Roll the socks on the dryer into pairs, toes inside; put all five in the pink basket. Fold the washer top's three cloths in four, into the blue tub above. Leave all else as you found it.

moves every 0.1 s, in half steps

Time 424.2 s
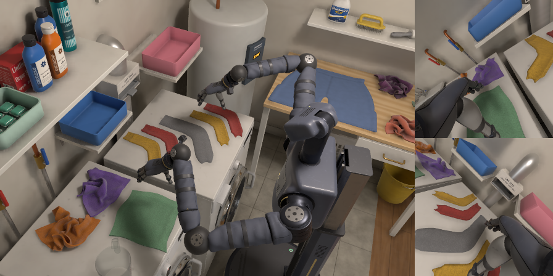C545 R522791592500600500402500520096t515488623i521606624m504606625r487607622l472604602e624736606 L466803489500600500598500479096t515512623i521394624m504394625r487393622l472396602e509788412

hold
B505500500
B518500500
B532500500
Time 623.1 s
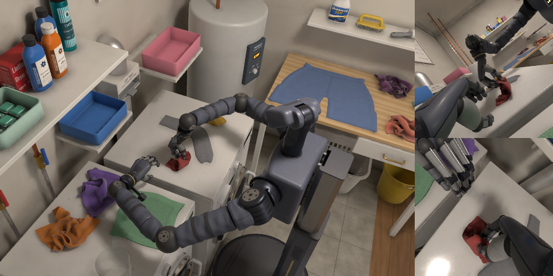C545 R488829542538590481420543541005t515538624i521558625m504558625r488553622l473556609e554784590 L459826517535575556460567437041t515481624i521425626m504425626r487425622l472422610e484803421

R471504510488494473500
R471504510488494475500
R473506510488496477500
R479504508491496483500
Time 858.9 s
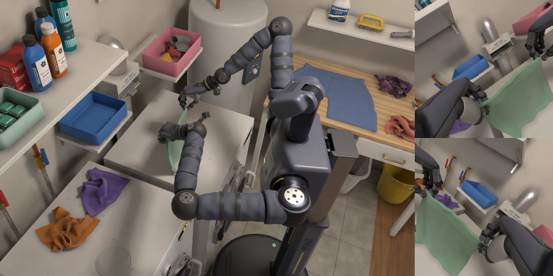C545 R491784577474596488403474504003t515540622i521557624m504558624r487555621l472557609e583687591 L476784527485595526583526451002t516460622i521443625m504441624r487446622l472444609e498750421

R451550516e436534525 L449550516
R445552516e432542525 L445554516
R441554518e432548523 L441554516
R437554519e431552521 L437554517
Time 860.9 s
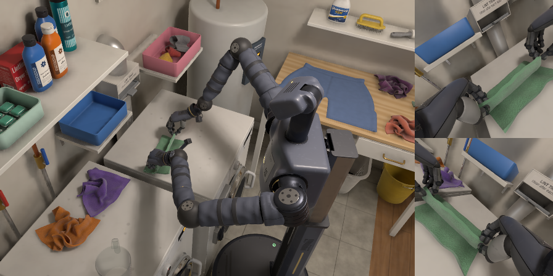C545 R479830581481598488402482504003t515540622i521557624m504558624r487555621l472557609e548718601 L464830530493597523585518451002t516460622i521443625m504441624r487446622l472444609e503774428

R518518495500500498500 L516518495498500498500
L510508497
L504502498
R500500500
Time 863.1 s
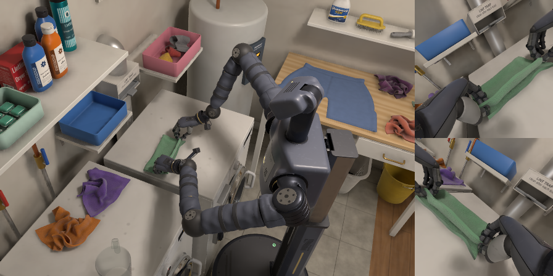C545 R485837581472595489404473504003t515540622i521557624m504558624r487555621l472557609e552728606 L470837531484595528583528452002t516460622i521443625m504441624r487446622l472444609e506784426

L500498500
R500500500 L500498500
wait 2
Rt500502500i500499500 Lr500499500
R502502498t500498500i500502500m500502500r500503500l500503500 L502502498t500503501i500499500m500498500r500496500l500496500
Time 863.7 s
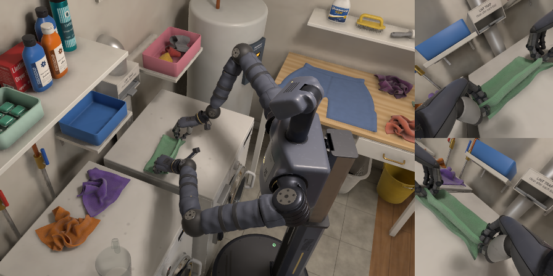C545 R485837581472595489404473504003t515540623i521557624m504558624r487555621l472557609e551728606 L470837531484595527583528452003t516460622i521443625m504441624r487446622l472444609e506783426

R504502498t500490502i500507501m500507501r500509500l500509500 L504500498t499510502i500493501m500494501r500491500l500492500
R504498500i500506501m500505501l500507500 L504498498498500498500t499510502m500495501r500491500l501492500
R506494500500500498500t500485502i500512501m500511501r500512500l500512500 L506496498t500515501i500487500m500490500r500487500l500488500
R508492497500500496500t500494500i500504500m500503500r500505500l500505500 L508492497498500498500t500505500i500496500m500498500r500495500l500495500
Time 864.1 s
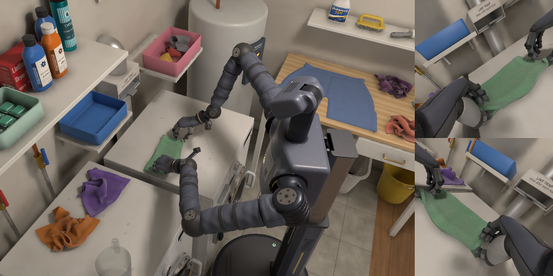C545 R486837581473596489404474504025t515527625i521567626m504567626r487567621l472568610e552727606 L471837530485595526583526451025t515473624i521433625m504433625r487433622l473432609e506783426

R512480497500498496500t500489500i500510500m500510500r500511500l501511500 L510480495498500496500t500510500i500491500m500491500r500490500l500489500
R512466497500494496500t500498500i500501500m500502500r500503500l500503500 L511466491t500503500i500498500m500497500r500497500l500496500e489476491
R506452502500488496500t500491500i500509500m500509500r500510500l500510500 L507452487498500496500t500511500i500490500m500489500r500489500l500489500e485464485
R503442508500482494500t500497500i500502500m500502500r500502500l500503500 L499442484498500494500t500503500i500497500m500498500r500497500l500497500e483458483
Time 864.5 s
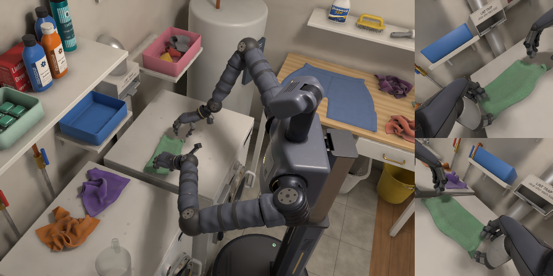C545 R488828581477597487403477497039t515520624i521574626m504574626r487575622l472577610e557721607 L473828528488596525584523451041t515481624i521425625m504425625r487424622l472422609e504778424

R501442510500480494500t500490500i500510500m500510500r500510500l501508499 L495442482498500496500t500510500i500490500m500491500r500491500l500491500e485460483
R501452508500482496500l500507499 L495452484498500496500
R500474504500490498500 L497472490
R500492502l500503500 Ll500498500
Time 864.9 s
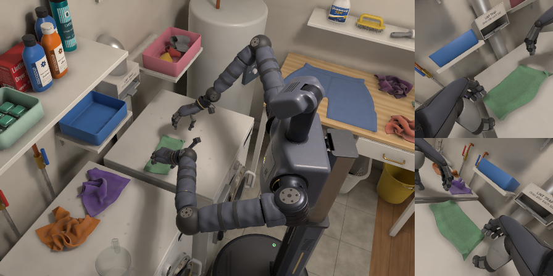C545 R489820582481597485403479487055t515512624i521582626m504582626r487583622l472585609e570719610 L472820525490597524584521451055t515488624i521418625m504418625r487418622l472416609e502771420

hold
hold
L493494480500508500500
L485486459500516500500
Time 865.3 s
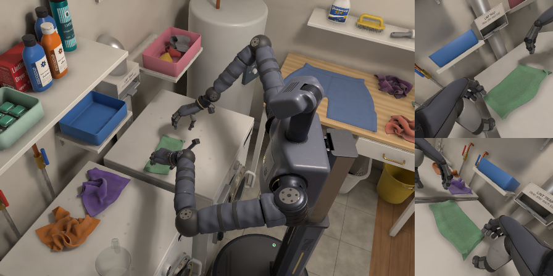C545 R488820583481597485403479487055t515512624i521582626m504582626r487583622l473585609e570719610 L471819522491597524582521447056t515489624i521418625m504418625r487418622l472415609e501771418

L477480436500522500500
L474478422500526500500e502454414
L469476412500530500500e505440411
L467474410500532500500
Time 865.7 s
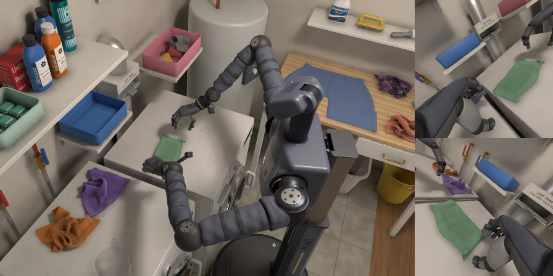C545 R488820582481597485403479487055t515512624i521582626m504582626r487583622l473585609e570719610 L465814505496597525569521431056t515489624i521418625m504418625r487418622l472415609e502761401

L470474414500532498500
L472476420500528498500
L475480438500522500500
L483486457500516500500
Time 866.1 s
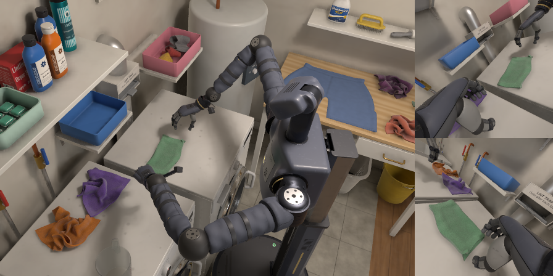C545 R489820582481597485403479487055t515512624i521582626m504582626r487583622l473585609e570719610 L459809489501597526555521419056t515489624i521418625m504418625r487418622l472415609e505750388

L492492477500510500500
R500500500
hold
hold
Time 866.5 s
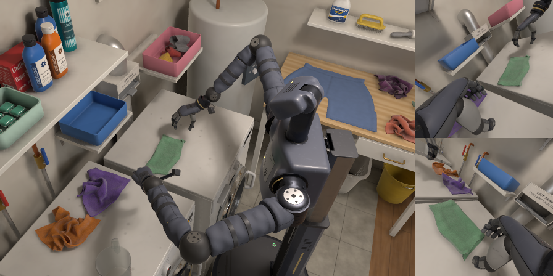C545 R488820582481597485403479487055t515512624i521582626m504582626r487583622l473585609e570719610 L459809487502597526553521418056t515489624i521418625m504418625r487418622l472415609e507751385

hold
hold
R500500502502498500500
R501498510504496500500e515510507
R500498522506496500500e525518512
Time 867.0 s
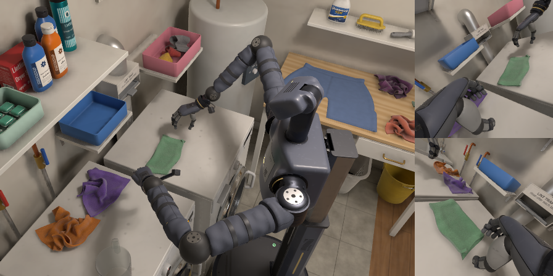C545 R488820584482597487403480485055t515512624i521582626m504582626r487583622l473585609e571720611 L459809487502597525553521418056t515489624i521418625m504418625r487418622l472415609e506751386

R500498532508494497500e531526514
R503500540512490497500
R503502544512488497500e543546517
R503506542512484495500e543558517
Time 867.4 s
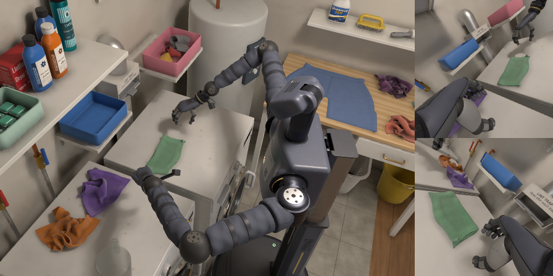C545 R489820593485599493404484476055t515512624i521582626m504582626r487583622l473585609e580728614 L459809487502597525553521418056t515489624i521418625m504418625r487418622l472415609e506751386

R507510538512480493500e541570515
R507516534512476493500e535580511
R504520522510470493500e523586508
R503522508505466492500
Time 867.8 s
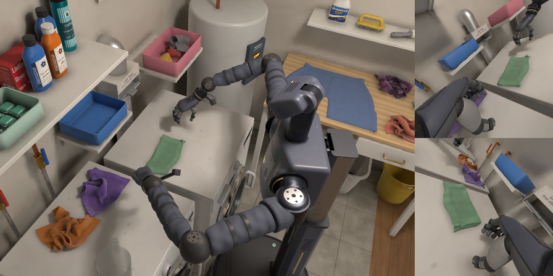C545 R490824599491600498411491455055t515512624i521582626m504582626r487583622l473585609e587745617 L459809487502597525553521418056t515489624i521418625m504418625r487418622l472415609e506751386

R498522494503462492500e494600494
R493522480502458494500e477586490
R486518467500454496500e465586483
R485514459498452496500e456582477
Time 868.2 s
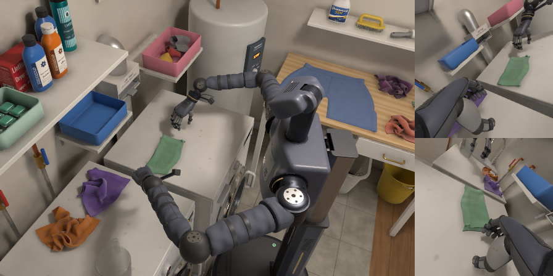C545 R488829594496600497430494428055t515512624i521582626m504582626r487583622l473585609e584767614 L459809487502597525553521418056t515489624i521418625m504418625r487418622l472415609e506751386

R482506453496452498500
R482500453496454500500
R483496455496458502500
R483492461496464502500
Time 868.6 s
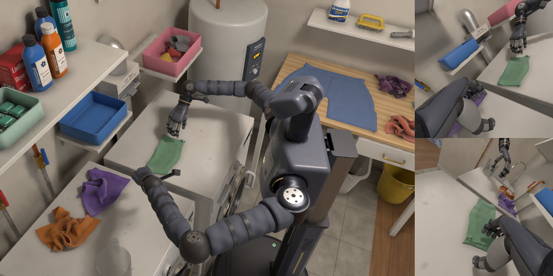C545 R484829584497600492459492409055t515512624i521582626m504582626r487583622l473585609e572779609 L459809487502597525553521418056t515489624i521418625m504418625r487418622l472415609e506751386

R488492469498472502500
R492494479498482502500e473518486
R497496488498490500500
hold
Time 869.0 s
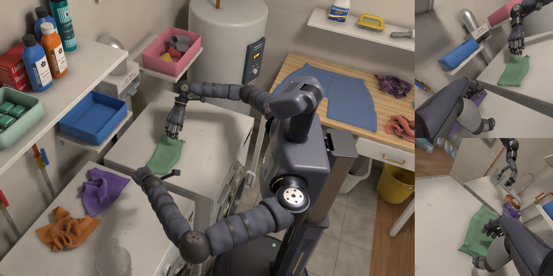C545 R483828580497600491471490405055t515512624i521582626m504582626r487583622l473585609e566782606 L459809487502597525553521418056t515489624i521418625m504418625r487418622l472415609e506751386

hold
R500504500t500501500i500499500m500499500r500499500l500499500
R500518498502500500500t500504500i500498500r500497500l500497500
R500532496t500508500i500496500m500498500r500495500l500495500
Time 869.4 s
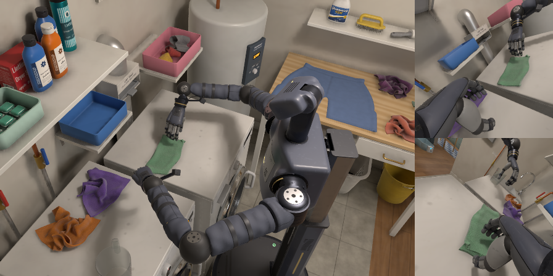C545 R483830580497600491471491405052t515514624i521581626m504582626r487581622l473583609e566783605 L459809487502597525553521418056t515489624i521418625m504418625r487418622l472415609e506751386

R498540496t500501500i500499500m500499500
R498542498t500504500i500497500m500497500
R500534498t500499500m500496500
R502522498502500500500t500503500m500499500
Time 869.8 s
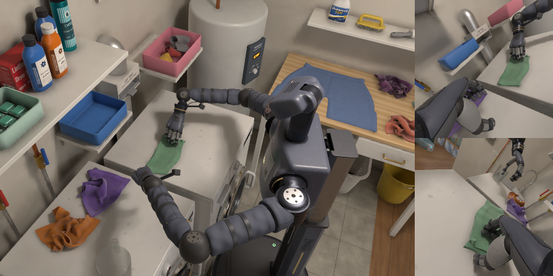C545 R482838579497600491471491405046t515517625i521577626m504578626r487578622l473580609e565787603 L459809487502597525553521418056t515489624i521418625m504418625r487418622l472415609e506751386

R502514500t500499500m500498500
R500510500m500499500
R500506500
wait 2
R500502498t500502500i500499500r500493500l500493500
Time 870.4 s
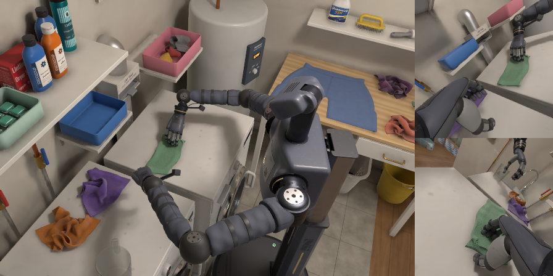C545 R482840579497600492471491405046t515516625i521577626m504578626r487578622l473580609e565787603 L459809487502597525553521418056t515489624i521418625m504418625r487418622l472415609e506751386

R498502496498500500500t500507499i500496499m500498499
R498502494t500505500i500495500m500495500r500496500l500496500
R498502494498500500500t500501500i500499500m500499500r500498500l500498500
R498502494496500500500t500504499i500497500m500499500r500498500l500498500
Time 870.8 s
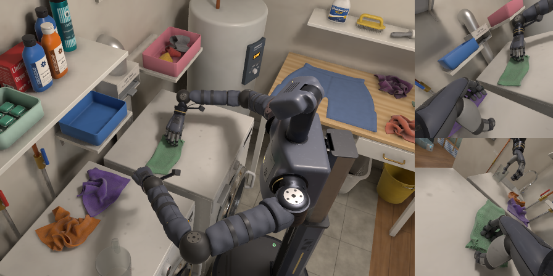C545 R482840578497599490471490405037t515521624i521573625m504574625r487572622l473574609e565788602 L459809487502597525553521418056t515489624i521418625m504418625r487418622l472415609e506751386

R500502494496500500500t500510498i500495499m500498499r500496500l500496500
R500502494496500500500
R498500494i500496499m500498500
R498500494498500500500t500503500i500497500m500498501r500498500l500498500
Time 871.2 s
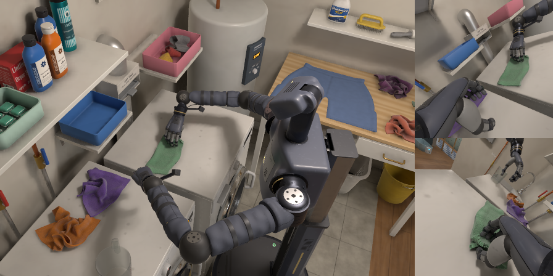C545 R482840577496599488471487405025t515530622i521569624m504571624r487568622l473570609e565789602 L459809487502597525553521418056t515489624i521418625m504418625r487418622l472415609e506751386

R500500494496500502500t500502500i500497500m500498501r500498500l500498500
R500500494494500502500t500503500i500497500m500498500r500498500l500498500
R498502494t500503500i500497500m500498500r500497500l500497500
R498502494494500502500t500503500i500497500m500498500
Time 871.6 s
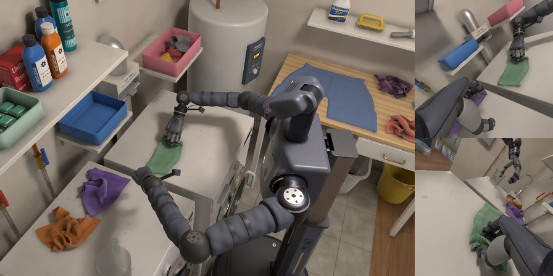C545 R481840575495599484471484406019t515532623i521565624m504568624r487566622l472568609e565789601 L459809487502597525553521418056t515489624i521418625m504418625r487418622l472415609e506751386

R500500496492500503500t500503500i500497500r500497500l500497500
R500500498t500504499i500497499m500498500r500497500l500497500
Ri500497499m500498500
Rt500504499i500497500m500497500r500498500l500498500
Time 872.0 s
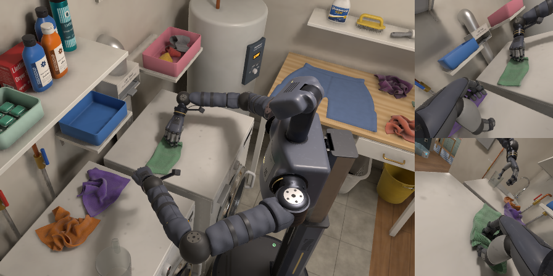C545 R481840575494598481471480406015t515535623i521563624m504566624r487562622l472564609e565790601 L459809487502597525553521418056t515489624i521418625m504418625r487418622l472415609e506751386

Rm500498500
Ri500497500r500499500l500499500
Rt501504499i500497499m500498500r500498500l500498500
Ri500497499
Rm500498500
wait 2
R500488496m500498499
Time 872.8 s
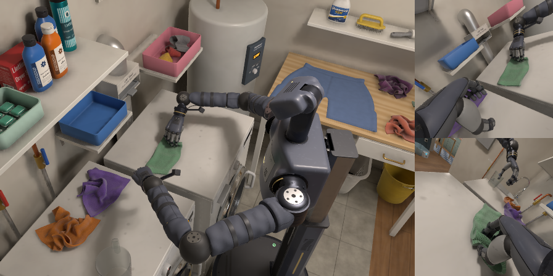C545 R481840575494598481471480406012t515536622i521562624m504564625r487559622l472561609e565790601 L459809487502597525553521418056t515489624i521418625m504418625r487418622l472415609e506751386

R499472492i500497499
R497458488r500499500
R495452486502500500500t500502500i500498500m500499500l500499500
R493450480504500498500
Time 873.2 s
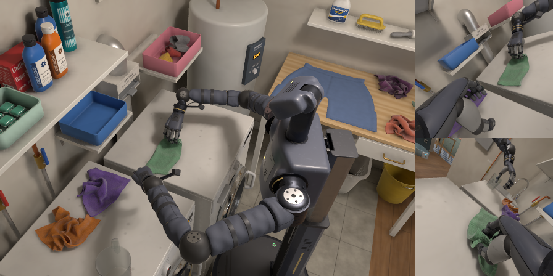C545 R480832572494598482471481406008t516538622i521560624m504562624r487559622l472561609e565788602 L459809487502597525553521418056t515489624i521418625m504418625r487418622l472415609e506751386

R492452473506500498500t500502500
R489454465508500497500t500503499i500498499m500499500r500499500l500499500
R489456459510500497500m500498500
R486462453512500497500i500497500
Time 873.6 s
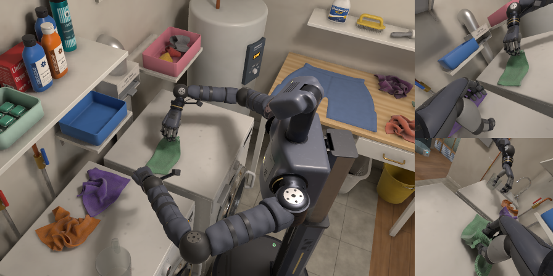C545 R478822565496599488471487405007t516538622i521559624m504561624r487558622l472560609e561785603 L459809487502597525553521418056t515489624i521418625m504418625r487418622l472415609e506751386

R484468449514498495500r500499500
R484474445514498495500l500499500
R484482445514498495500t500504499m500499500r500499500
R484496447514496497500r500499500
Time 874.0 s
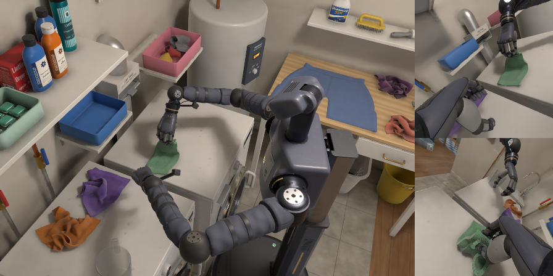C545 R475816554500600499471499404007t516538622i521558625m504560625r487557622l472559609e552784599 L459809487502597525553521418056t515489624i521418625m504418625r487418622l472415609e506751386

R486512447514496497500l500499500
R486524451514498497500t500505499i499497499m500498500r500499500
R487528457512498497500
R489532463512498497500r500499500l500499500
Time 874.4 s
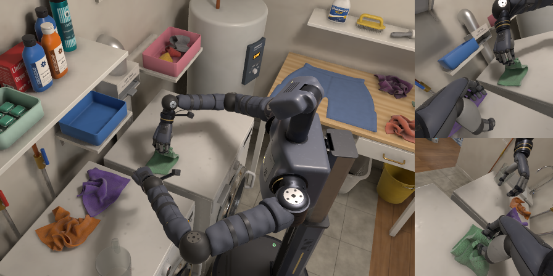C545 R472820543503600509474510404006t515538623i521558625m504559625r487556622l472558609e544786593 L459809487502597525553521418056t515489624i521418625m504418625r487418622l472415609e506751386

R490534467512498497500i500496499r500499500
R492530473510498497500t501506498r500499500
R495526480506498500500m500498499r500499500
R497514490i500496499l500499500
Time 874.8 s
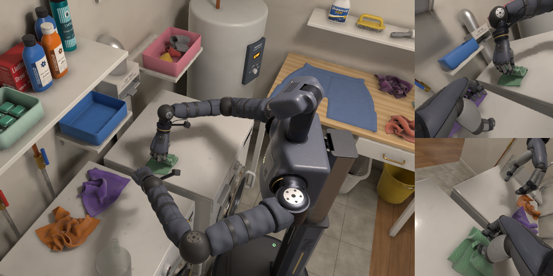C545 R470827538504599516476517405005t515538623i521558625m504559625r487555622l472557609e540789588 L459809487502597525553521418056t515489624i521418625m504418625r487418622l472415609e506751386

R502504496
R502500500500500500500
hold
hold
hold
